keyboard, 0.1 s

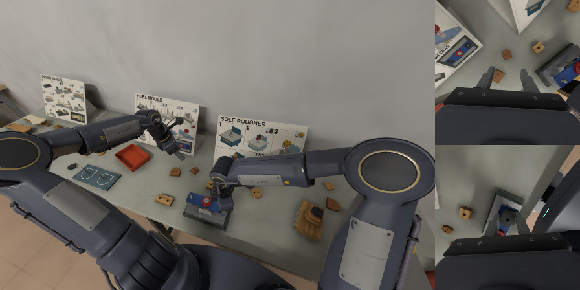R 19 591 260, 0 100 0, 18 0 -98, 34. L -172 533 481, 31 94 15, 45 0 -89, 58. Base. Camera 711, 0 71 71, 100 0 0

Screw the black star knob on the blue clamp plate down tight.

R> z15
